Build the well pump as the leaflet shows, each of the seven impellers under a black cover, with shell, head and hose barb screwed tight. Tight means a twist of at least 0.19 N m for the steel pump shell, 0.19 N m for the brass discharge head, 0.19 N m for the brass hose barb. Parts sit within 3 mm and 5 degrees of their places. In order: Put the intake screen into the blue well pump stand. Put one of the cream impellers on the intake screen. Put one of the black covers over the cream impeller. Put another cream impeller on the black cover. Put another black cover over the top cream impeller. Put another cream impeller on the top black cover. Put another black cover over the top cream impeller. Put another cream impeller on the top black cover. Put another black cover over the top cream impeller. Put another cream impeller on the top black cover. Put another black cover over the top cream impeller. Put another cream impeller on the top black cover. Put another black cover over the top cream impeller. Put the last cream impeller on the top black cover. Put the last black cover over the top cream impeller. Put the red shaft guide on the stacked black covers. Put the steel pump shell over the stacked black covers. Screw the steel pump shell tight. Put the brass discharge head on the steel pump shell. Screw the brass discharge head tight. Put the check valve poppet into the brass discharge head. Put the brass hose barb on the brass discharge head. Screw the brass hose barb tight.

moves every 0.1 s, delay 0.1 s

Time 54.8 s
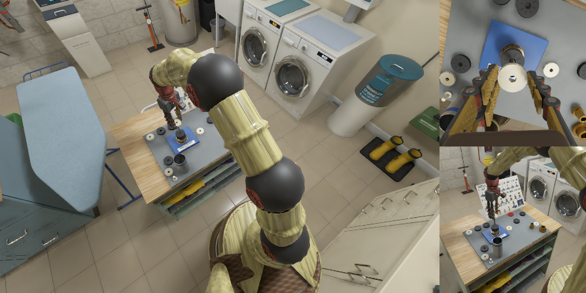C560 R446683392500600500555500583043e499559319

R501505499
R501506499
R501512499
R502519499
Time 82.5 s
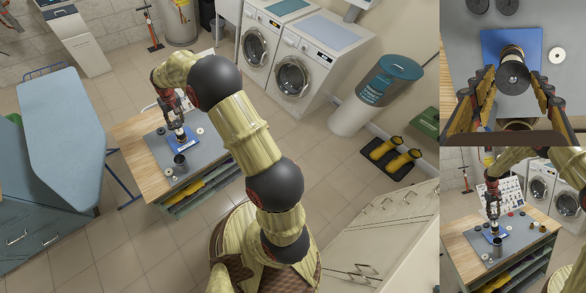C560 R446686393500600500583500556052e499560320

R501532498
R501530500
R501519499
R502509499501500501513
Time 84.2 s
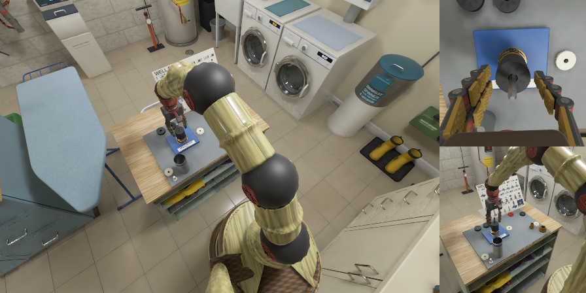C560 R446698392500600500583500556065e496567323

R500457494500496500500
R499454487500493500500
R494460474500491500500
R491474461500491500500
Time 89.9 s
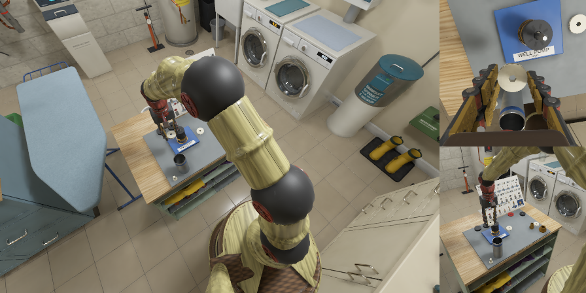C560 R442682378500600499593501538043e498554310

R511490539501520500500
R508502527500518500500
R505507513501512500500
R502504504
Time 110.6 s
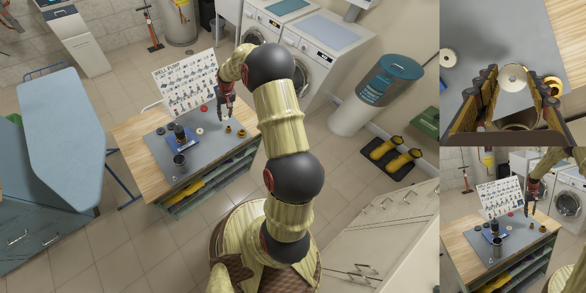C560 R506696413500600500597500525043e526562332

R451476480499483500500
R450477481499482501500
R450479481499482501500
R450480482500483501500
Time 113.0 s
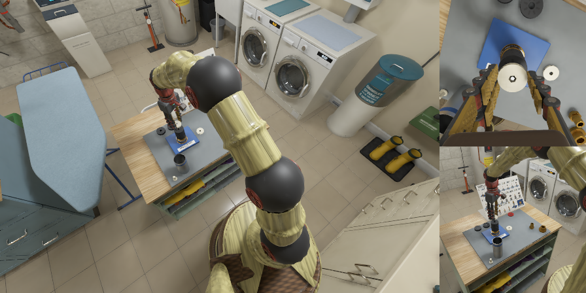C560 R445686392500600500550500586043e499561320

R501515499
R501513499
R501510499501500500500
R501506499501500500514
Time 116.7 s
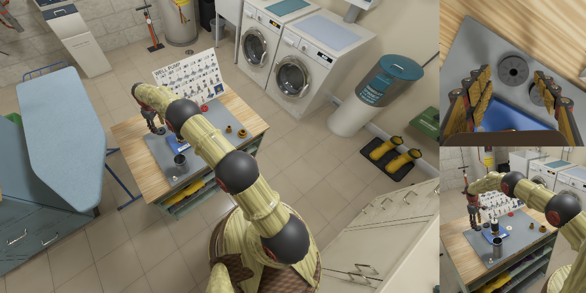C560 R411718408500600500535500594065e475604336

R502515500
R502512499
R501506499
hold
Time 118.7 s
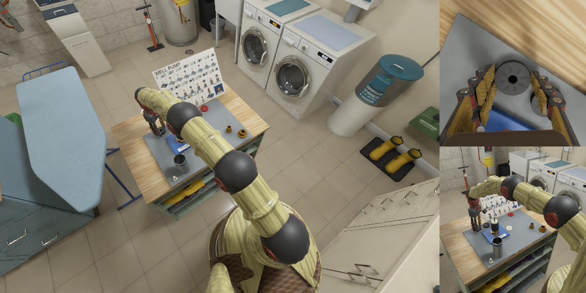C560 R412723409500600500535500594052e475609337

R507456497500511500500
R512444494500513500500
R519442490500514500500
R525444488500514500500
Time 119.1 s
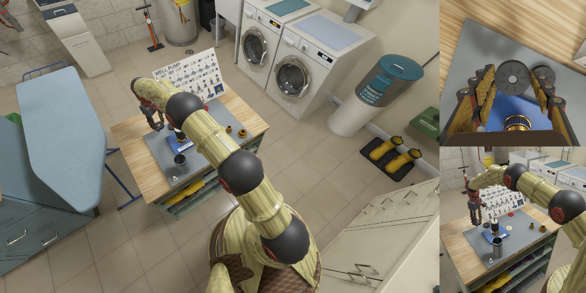C560 R415706407499600501549500587052e478596334

R530448486499514499500
R535453483498514499500
R540458481499514499500
R545465479499514499500
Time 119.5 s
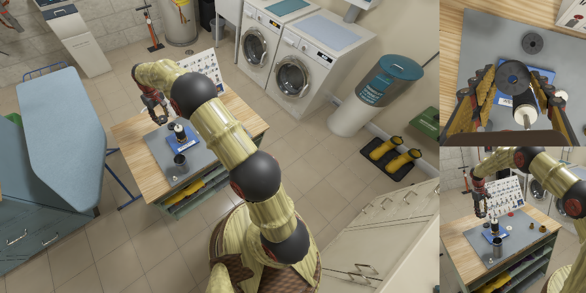C560 R427686401499600501566500575052e487575327

R547473478499514499500
R540490481499514499500
R530505486499514499500
R515510493499509499500
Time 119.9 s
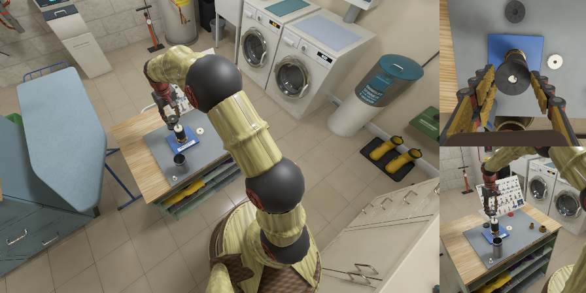C560 R443678394499600501579500561052e498559319

R505506498
R502502499
R502499498
hold
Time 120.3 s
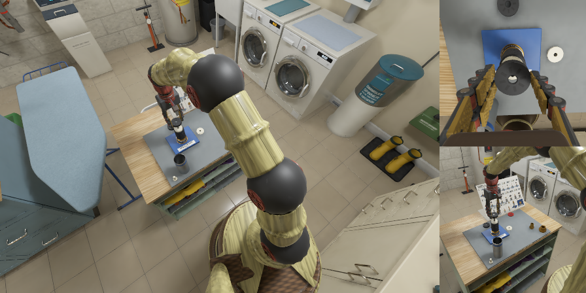C560 R446681392500600500583500556052e500559318

hold
R502502499
R501505500
R501507499
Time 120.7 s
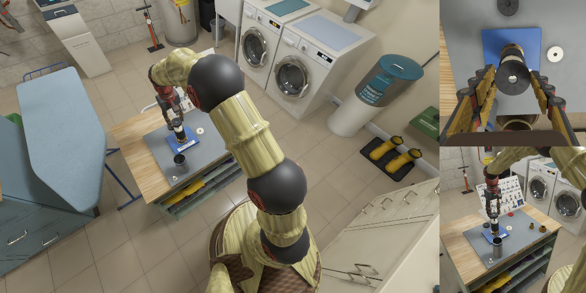C560 R446682392500600500583500556052e500559318

R501505499
R502504499
R502505499
R501509499
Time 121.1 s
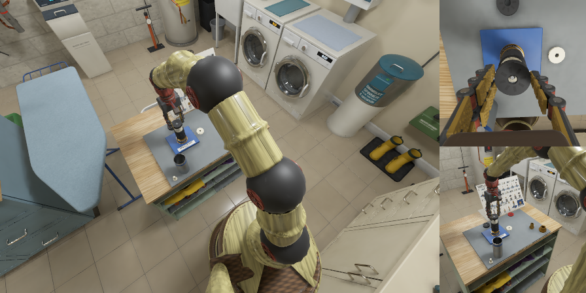C560 R446685392500600500583500556052e499560319

R501513499
R501514499
R502514499
R501510499
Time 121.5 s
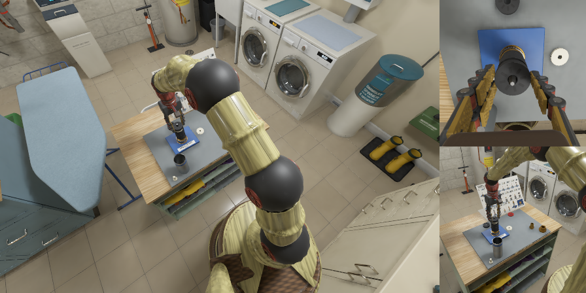C560 R446691392500600500583500556052e498563321

R501506499500500501513
R501501499
hold
hold
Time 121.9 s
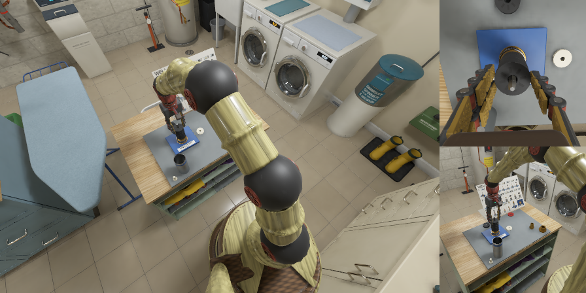C560 R446694392500600500583500556055e497564322

hold
hold
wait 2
R501494499
R501489499
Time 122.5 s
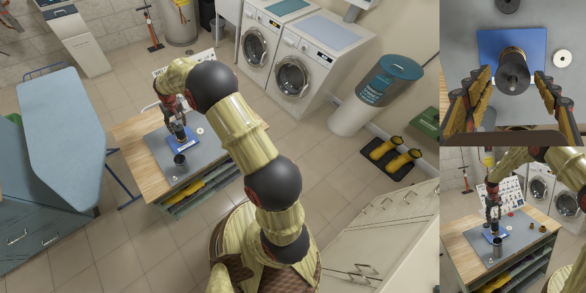C560 R446694392500600500583500556065e497564322

R502480499
R504472500500498500492
R513463506500489500500
R524462513500478499500
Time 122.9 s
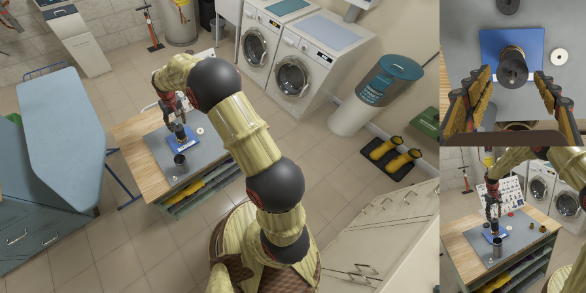C560 R446687392500600500582500557065e499561320

R536475521500473499500
R543495525500472499500
R540519524500472500500
R533536520500472500500
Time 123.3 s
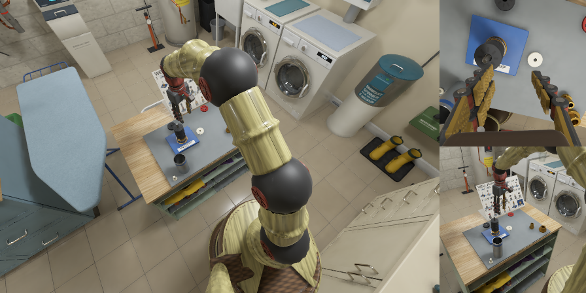C560 R459677401500600500557500582057e506557321

R524547514501472499500
R518551510501472499500
R512554505501472499500
R508553503501472500500
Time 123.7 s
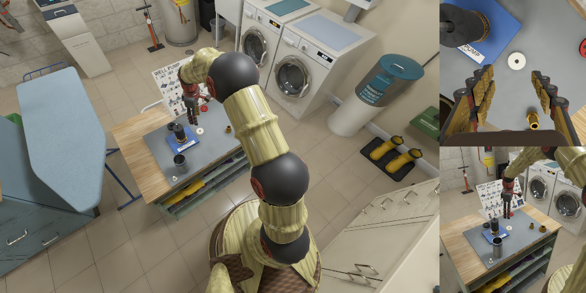C560 R469695407500600499520501598057e508566329

R504545501501472500500
R503535500501474500500
R501520499501483500500
R501509498
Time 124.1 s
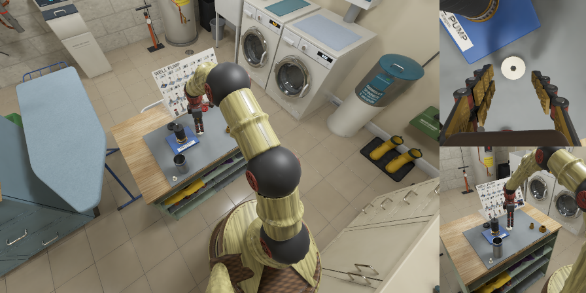C560 R472715408500600499480501598057e506576336

R500501499
hold
Re498501506
hold
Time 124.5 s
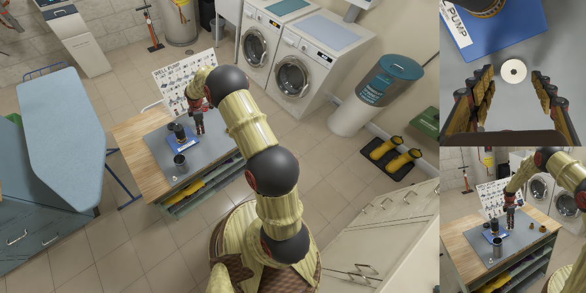C560 R471718408500600500475500597057e506578337

hold
R502503499
R501508499
R501513500
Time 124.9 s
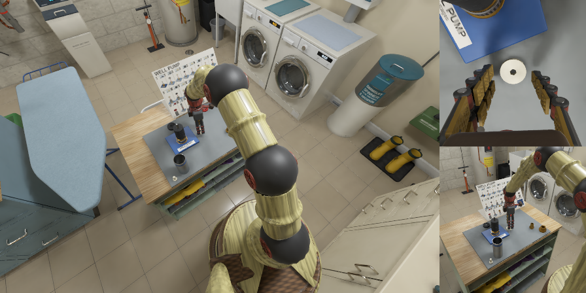C560 R471718408500600500475500597057e505578338

R500513501
R501511500
R501506499
R501501499
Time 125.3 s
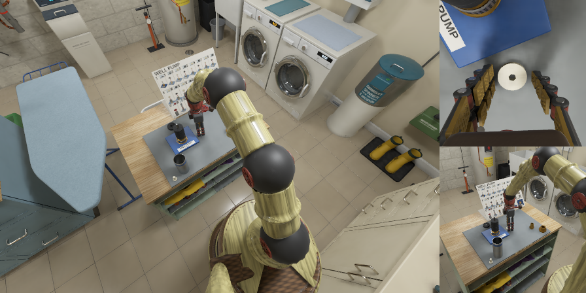C560 R471724408500600499475501597057e505582340

hold
hold
R501498500500500501477
hold
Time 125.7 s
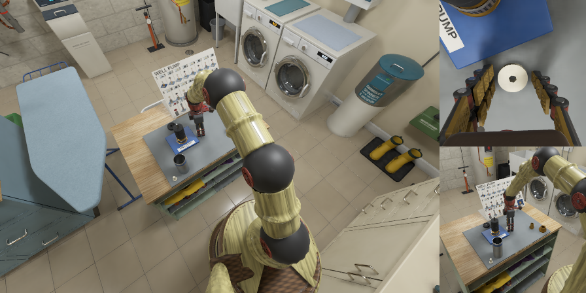C560 R471725408500600500475500597057e504582340

hold
hold
hold
hold
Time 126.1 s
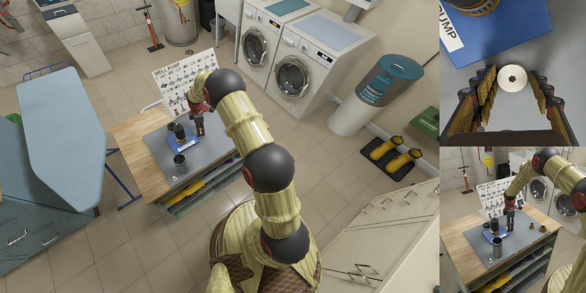C560 R471725408500600500475500597046e505582340

hold
hold
hold
hold
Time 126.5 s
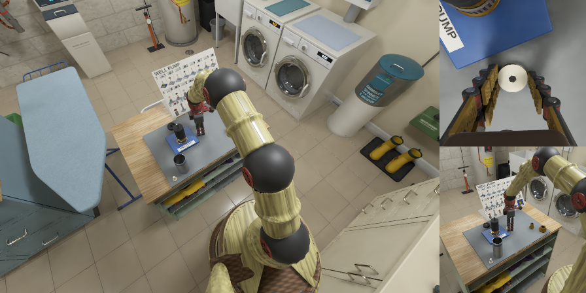C560 R471725408500600500475500597043e505582340

hold
hold
R501493499
R501487499
R501480499
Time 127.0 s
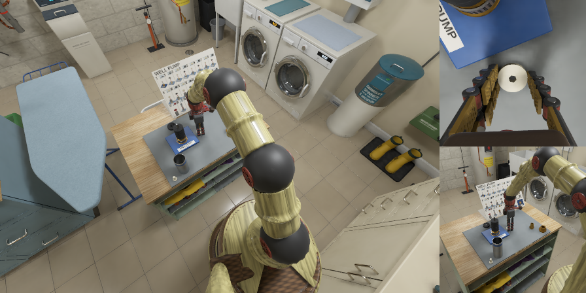C560 R471725408500600500475500597042e505582340

R501475498500502500500
R500467498500513500500
R499459497500526500500
R495452495500533500500
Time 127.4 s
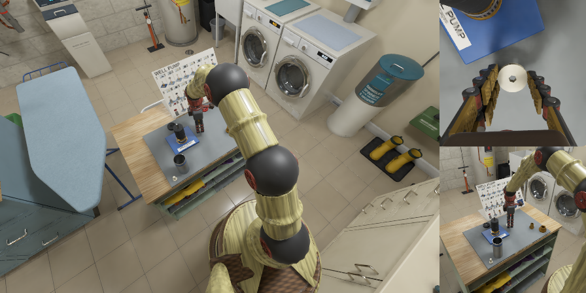C560 R471715408499600500482500598042e506575336

R491449492499534500500
R485449489499533500500
R480452486499533500500
R475456483499533500500
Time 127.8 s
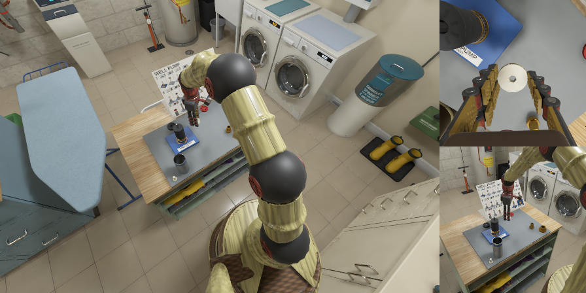C560 R467695406500600501530499595042e507565328

R471460480499534501500
R466468476499534501500
R464478475499534501500
R470495480499533500500
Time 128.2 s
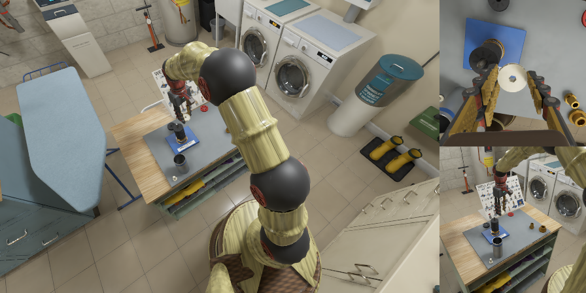C560 R455679398500600501571500570042e504557320

R481508487500531500500
R492512493500520501500
R499506498
R502500499500501501500
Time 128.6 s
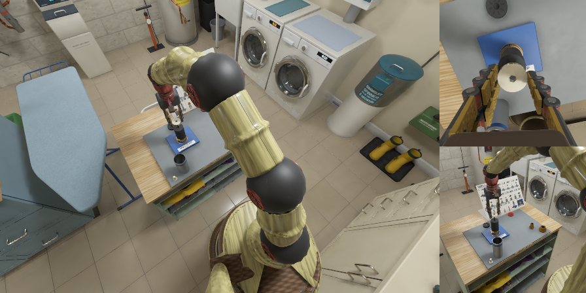C560 R446681392501600500593499536042e500558318

hold
hold
hold
R501502499
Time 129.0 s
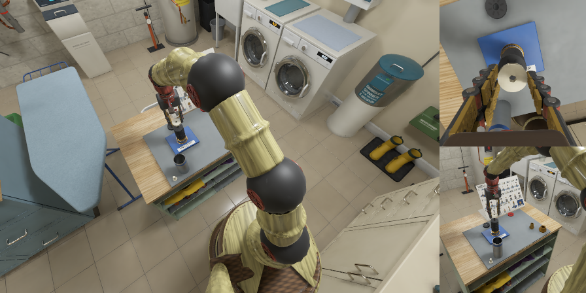C560 R446681392500600500594500535042e500558318

R501506499
R502507499
R501505499
R501505499
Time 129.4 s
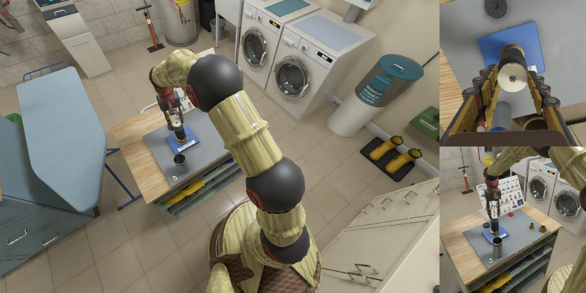C560 R446684392500600500594500535042e499560319

R501506499
R502509499
R502511499
R502510499
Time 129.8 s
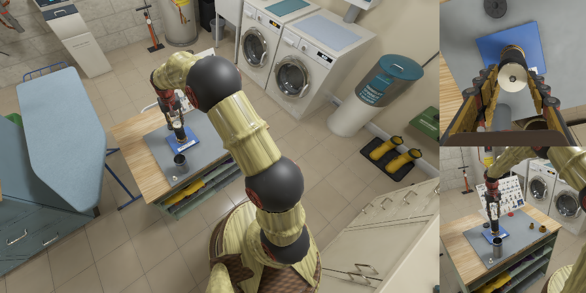C560 R446686392500600500594500535042e499561320

R501506499500500500514
R501502499
hold
hold
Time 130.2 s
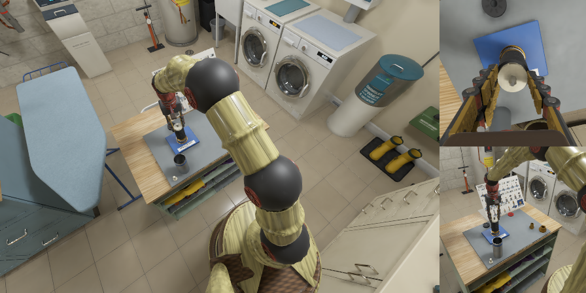C560 R446691392500600500594500535042e498563321

hold
hold
hold
hold
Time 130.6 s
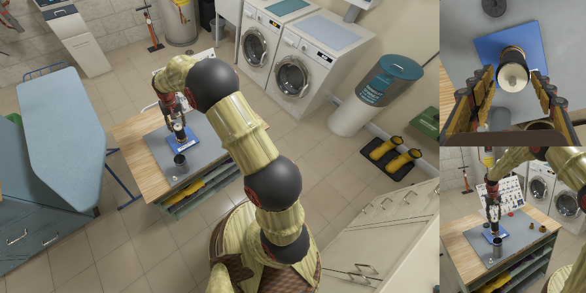C560 R446691392500600500594500535057e498563321

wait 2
R502493499
R500487501500500500508
R491483513500497500500
R481485525500495500500
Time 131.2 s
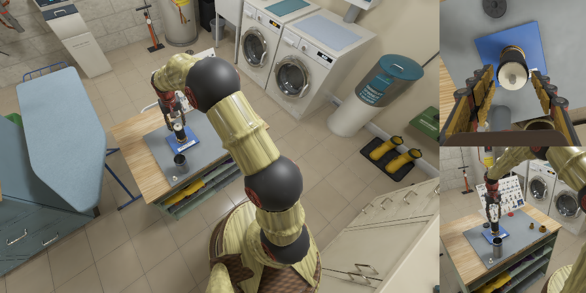C560 R445688393500600500593500535057e498562321

R474501533500494500500
R472518536500493500500
R475532533500493500500
R478537529501493501500
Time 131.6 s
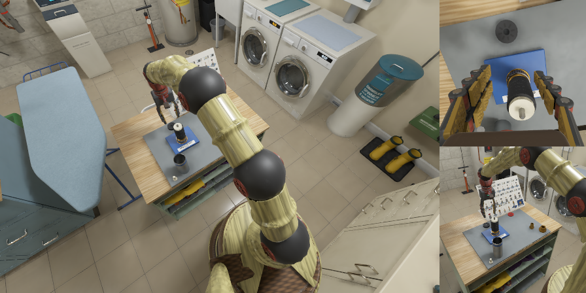C560 R434691407501600499590500544064e492573329

R483543522501493501500
R487545517501493501500
R493541510501494501500
R497532505502494501500
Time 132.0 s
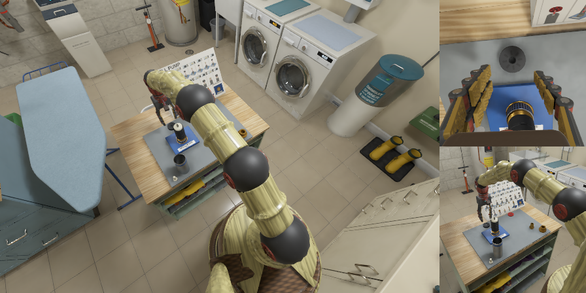C560 R427709416501600499585500553065e485593338

R500519501
R501508499501498501500
R501501499
hold
